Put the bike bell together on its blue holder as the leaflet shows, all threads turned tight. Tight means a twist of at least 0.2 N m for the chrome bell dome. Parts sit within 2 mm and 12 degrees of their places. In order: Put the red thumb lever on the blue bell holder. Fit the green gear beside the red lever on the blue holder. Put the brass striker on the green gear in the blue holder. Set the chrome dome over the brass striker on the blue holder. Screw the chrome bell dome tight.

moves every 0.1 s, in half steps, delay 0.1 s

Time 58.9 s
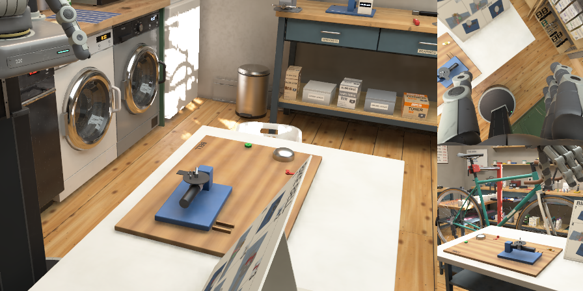C524 R424553459509590457414486451152t500408676i530590678m500590678r470590678e370452567

hold
Ri500503499r500503499
Ri500513494r500513494
Ri500520490r500520490
Ri500528483r500528483
Ri500522485r500522485
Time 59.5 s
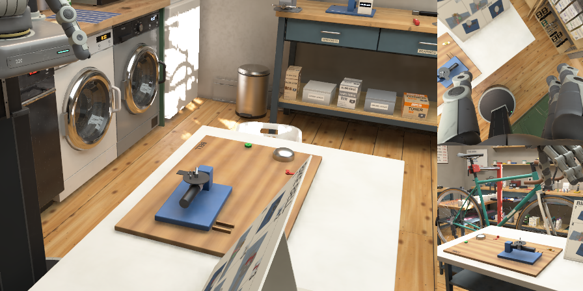C524 R424553459509590457414486451152t500408676i530610669m500590678r470610669e370452567

Ri500512491r500512491
Ri500506495r500506495
Ri500503497r500503497
Rt500501500m500499500
R508498501500498500500t500509500i500502498m500491500r500502498
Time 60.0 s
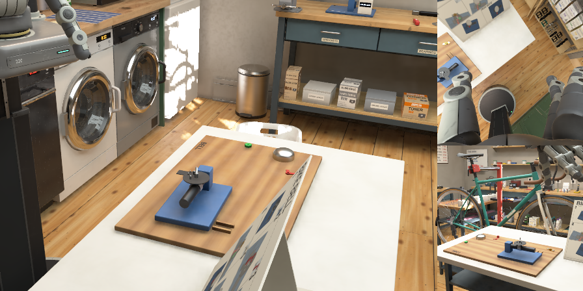C524 R424553459509590457414486451152t500407676i530622659m500590678r470622659e370452567

R523498504503496499500t500512500m500488500
R547504508503490499500t500511500m500489500
R569512512503486499500t500509499m500490499
R588520518505482498500t500507499m500489499
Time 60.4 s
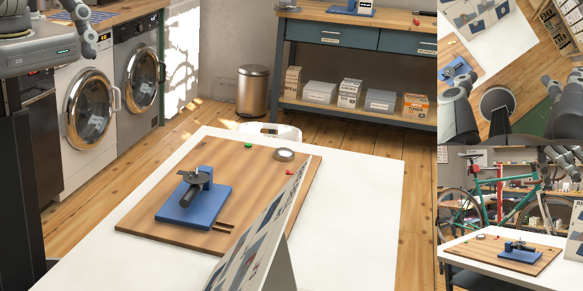C524 R431553461512591459417487446134t500419676i530622660m500577679r470622660e372452565

R605528526505478498500t500507499m500489499
R610534533503476497500t500506500m500488500
R610538539502476495500t500507500m500487500
R605538545503478493500t500508500m500487500
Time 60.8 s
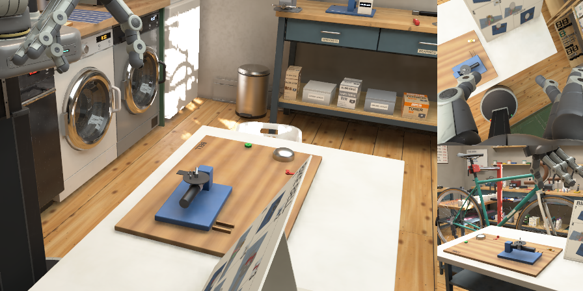C524 R454560467519592465427490433112t500427676i530622660m500563678r470622660e380454558

R604538547504478495500t500509500m500488500
R602540551502478495500t500509500m500487497
R600544556502478495500t500509500m500488492
R596542559501480494500t500510500m500487487
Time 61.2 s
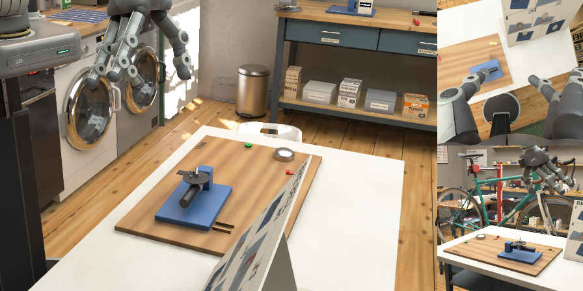C524 R478569478528592472439494421087t500436676i530622660m500547676r470622660e391456552

R594544563501480492500t500510500m500488486
R591546566501480492500t500510500m500489490
R587546568501480494500t500510498m500490495
R583548573501480494500t500511491m500491498
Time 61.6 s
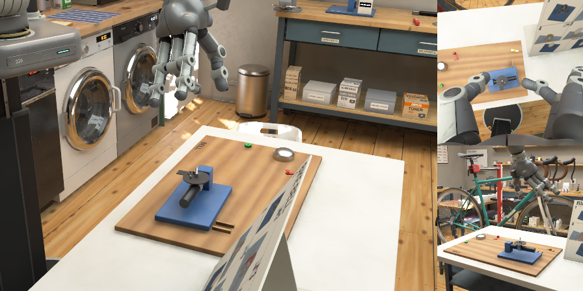C524 R499579492535591477451497413061t500447676i530622660m500531661r470622660e402460548

R582550577500480491500t500512487m500494499
R577552577500482491500t500512484m500495500
R574554578499482493500t500512489
R571556581499482493500t500509494
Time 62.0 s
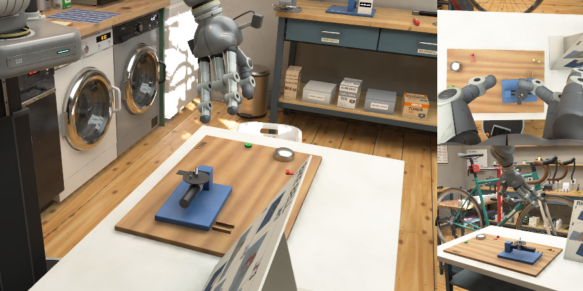C524 R519592512543589484466499406035t500464660i530622660m500523660r470622660e418468548

R566558583497482492500t500507498
R562562581498484490500t500505500
R558568581500484491500t500505501
R552574579499486493500t500504500m500498499
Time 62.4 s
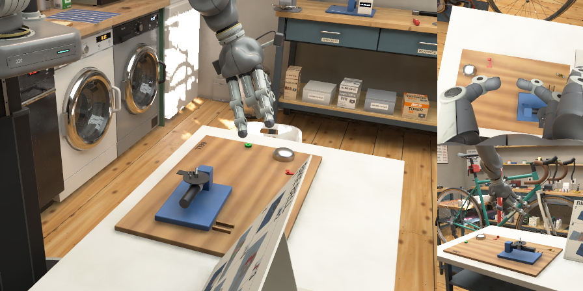C524 R532604528549587488477499403028t500471657i530622660m500522660r470622660e428474551

R547582574497488492500t500506498i500499500m500493496r500499500
R535580562496488494500t500501499i500503497m500498499r500503497
R522572543498492495500t500501500i500505496m500502501r500505496
R512558523500496496500t500500501i500505496r500505496
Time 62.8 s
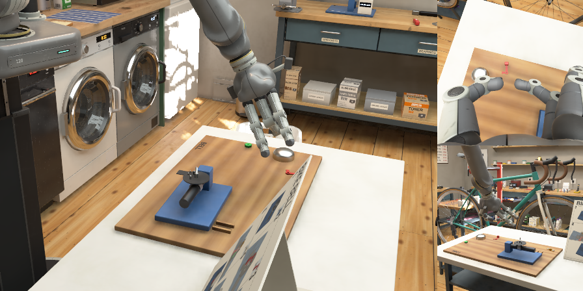C524 R542622544553584492487498401020t500475657i530619662m500519658r470619662e442486558

R506540507i500505496r500505496
R502524501i500501499r500501499
R498512499
R498504499
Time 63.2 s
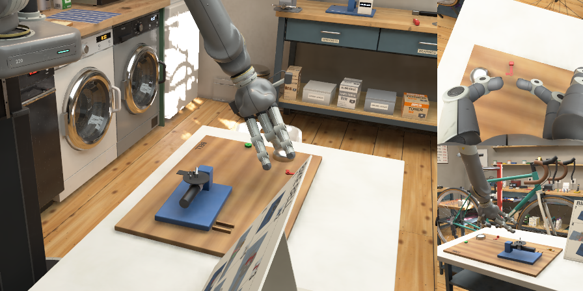C524 R543630546554584492488499401023t500475658i530624657m500522660r470624657e448493560

hold
hold
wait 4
R510500498500500509500
R520500496502498519500
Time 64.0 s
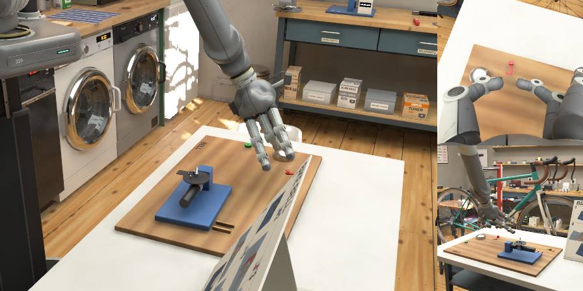C524 R543631546553584492488498401023t500475658i530624657m500522660r470624657e448493560

R530502492503498528500e515530463
R535506490504498535500e525548461
R535508490504498535500
R531514494505498533500
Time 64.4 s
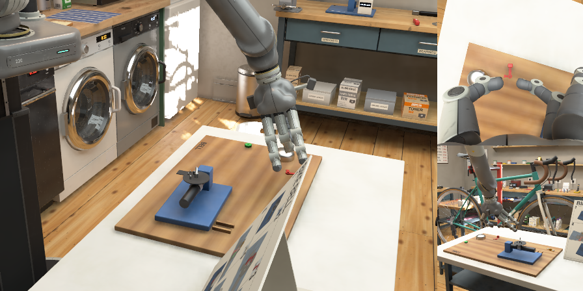C524 R550631544534594495490498401023t500475658i530624657m500522660r470624657e452499554

R527516495505498533500
R522520495505498528500
R517526497503500521500
R514528498502500521500
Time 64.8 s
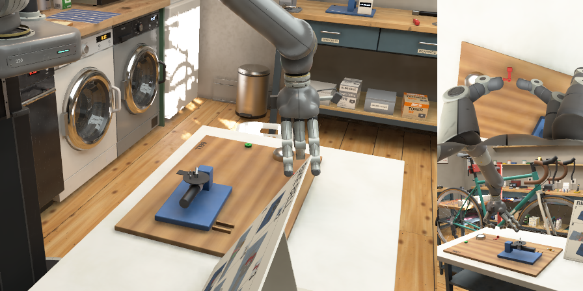C524 R555636543511599499491500400023t500475658i530624657m500522660r470624657e460518552

R512530499502498519500
R507538499501498512500
R503540497500500504500
R500532500
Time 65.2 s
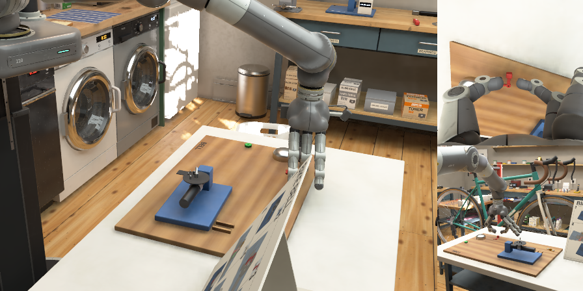C524 R557645542499600500492500400023t500475658i530624657m500522660r470624657e465541554

R500524500
R500514500
R500508500
R500502500
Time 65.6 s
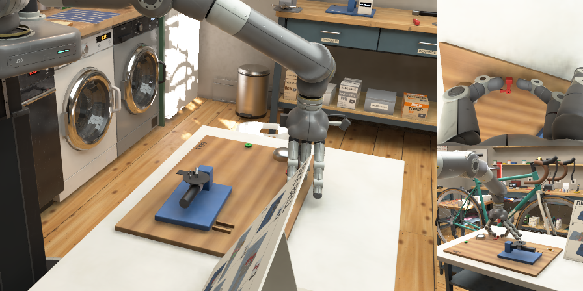C524 R557649543500600500492500400023t500475658i530624657m500522660r470624657e465544554

hold
hold
hold
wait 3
R502498501t500505500m500495500
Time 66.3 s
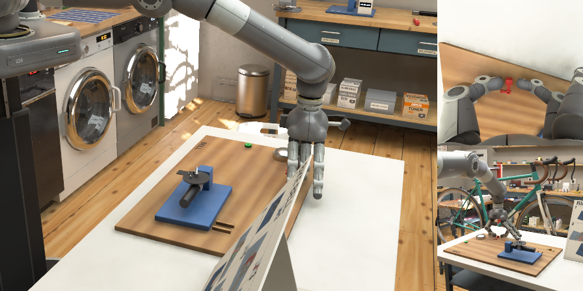C524 R557649543500600500492500400023t500475658i530624657m500522660r470624657e465544554

hold
Rt500505500m500495500
R501500498t500504500m500495500
Rm500495500
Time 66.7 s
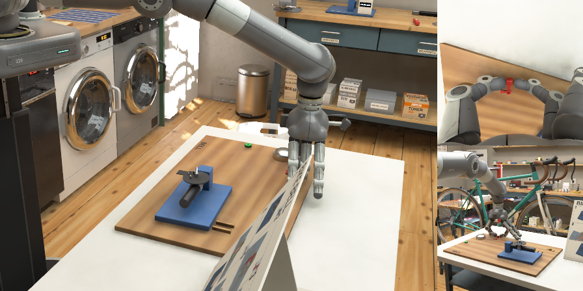C524 R557649543500600500492500400014t500480658i530624657m500517660r470624657e465544554

Rt500503500m500495500
Rt500500499m500498499
R499498502t500501498i500497503m500496497r500497503
R500494500t500503497i500493506m500493495r500493506
R500486500i500493506r500493506
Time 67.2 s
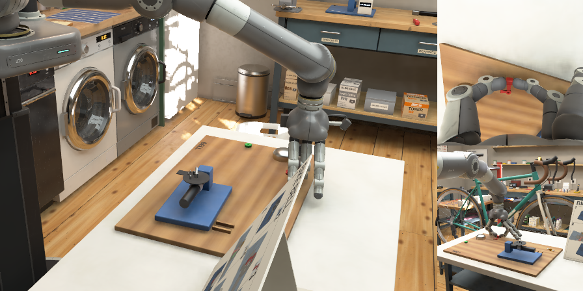C524 R557648543500600500492500400010t500480658i530624658m500514660r470624658e465544554

R498472499t500505498i500492506m500492497r500492506
R495458496500494500500i500492506r500492506
R480448482500476500500t500505498i500492506m500493497r500492506
R462442467502454501500i500492505r500492505
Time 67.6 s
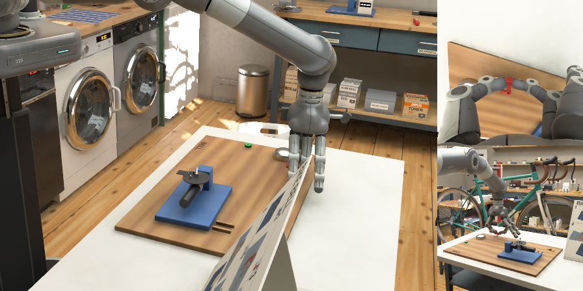C524 R557643542500600500494500400009t500481657i530614665m500513659r470614665e465539554

R442444454502434501500i500492505r500492505
R430452446500418500500
R426460446500412500500i500493504r500493504
R424468450501412503500e449432439
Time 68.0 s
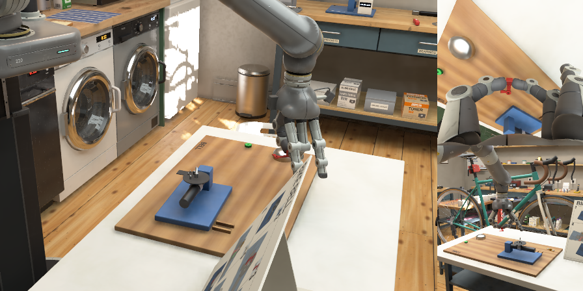C524 R545631533501600500542500409009t500481657i530605671m500513659r470605671e458516545

R423474452501412503500e447444438
R422476454501412503500i500497501r500497501e445448446
R422478458499412502500e445452451
R423482461499414502500i500497501r500497501
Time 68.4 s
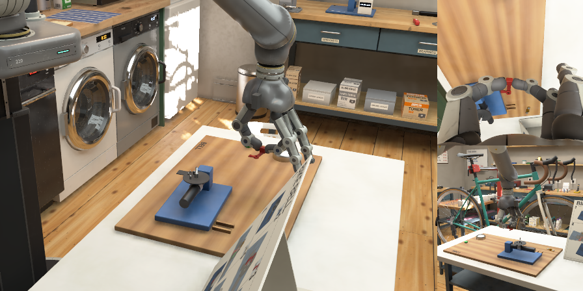C524 R528625522501600500590500457009t500481657i530600674m500513659r470600674e445502532

R423486463501414503500t500505498i500496501r500496502
R422488464501412503500
R420488468500412500500
R420490472500412500500
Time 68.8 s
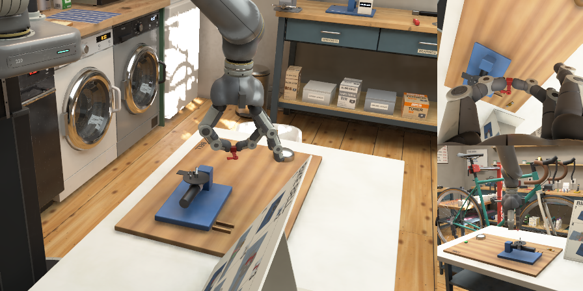C524 R511621514500600500597500523009t500481657i530595676m500513659r470596676e432492522

R421494475499412502500
R425498477501416503500
R435502484501428503500
R449506488499442502500
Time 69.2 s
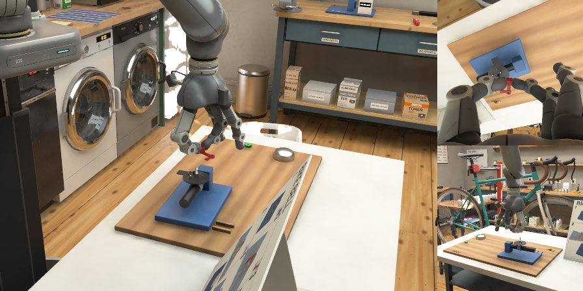C524 R493620508501600500561500579009t500481657i530595676m500513659r470595677e418486515

R466510493500460500500
R479510497502478501500
R490508498501490503500
R498504499
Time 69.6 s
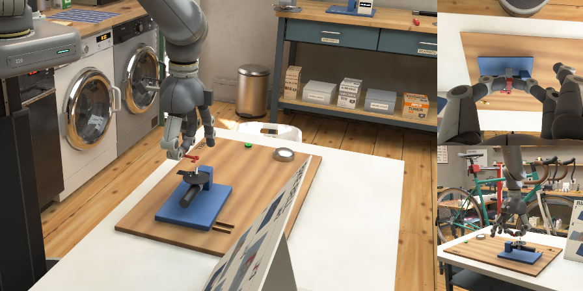C524 R484621506500600501531499595009t500481657i530595676m500513659r470595677e412485511

R500502500
hold
hold
hold
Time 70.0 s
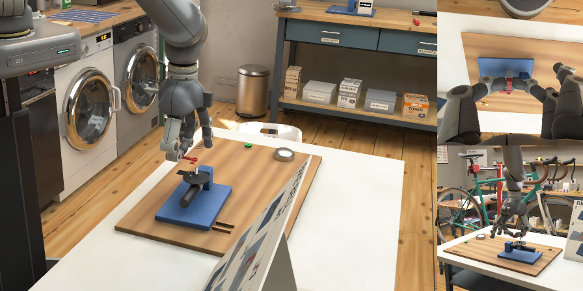C524 R484622506500600501530500595009t500481657i530595676m500513659r470595677e412485511

hold
R500512500498498499500e500508491
R498522499498496499500e503514488
R498524499e508512493
R499520502e508508497
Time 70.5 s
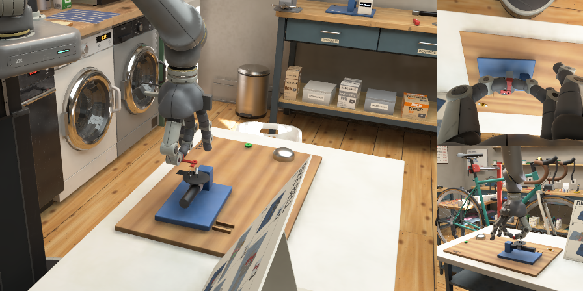C524 R484625506500600500529500596009t500481657i530595676m500513659r470595677e413487509

R499514502e505506498
R500508500e503504499
hold
R500500500
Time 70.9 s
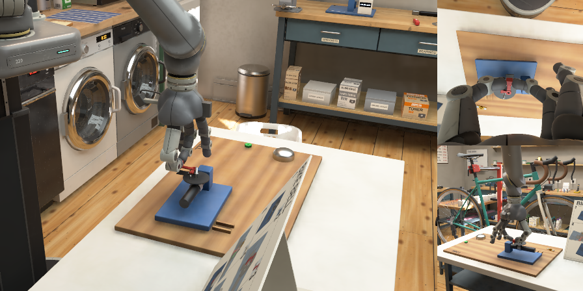C524 R484628506500600500529500596009t500481657i530595676m500513659r470595677e414489509

hold
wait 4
R499500502500498500500
hold
R499500502500498500500
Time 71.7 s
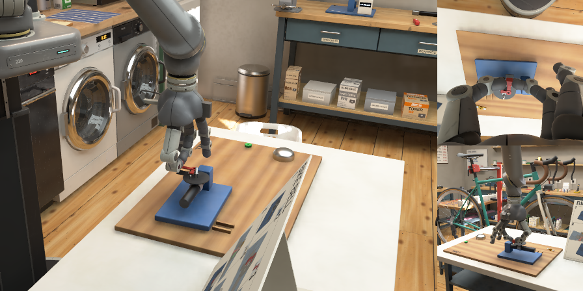C524 R484628506500600500528500596009t500481657i530595676m500513659r470595677e414489509

R497502501
hold
R500504500
R500504500
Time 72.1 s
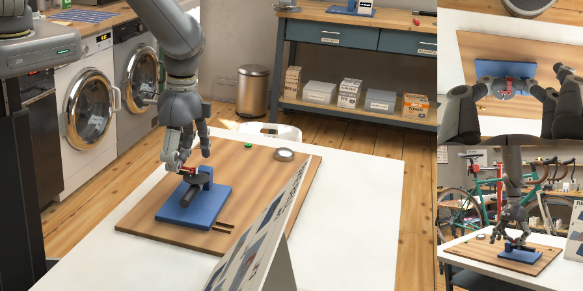C524 R483628506500600500527500596009t500481657i530595676m500513659r470595677e414489509

R500504500
hold
R497502501
R497502501
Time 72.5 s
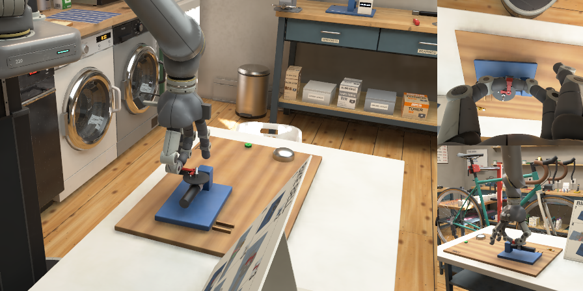C524 R483629506500600500527500596009t500481657i530595676m500513659r470595677e415489509

R500504500
R501506498
R501506498
R500504500
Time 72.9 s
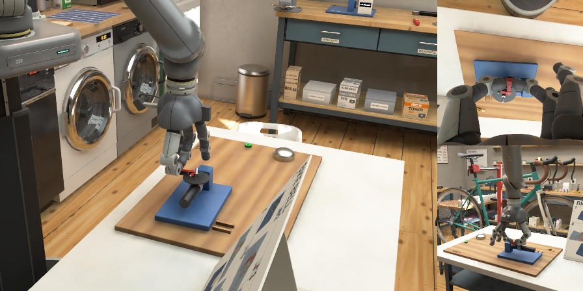C524 R483630506500600500527500596009t500481657i530595676m500513659r470595677e415490508

R500504500
hold
hold
R500500500
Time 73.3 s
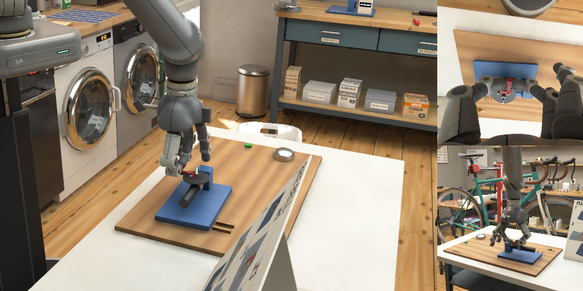C524 R483631506500600500527500596009t500481657i530595676m500513659r470595677e415490508

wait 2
Rt500503499m500496499
Rt500500501m500499500
Rt500498500m500501500
Rt500497500m500503500
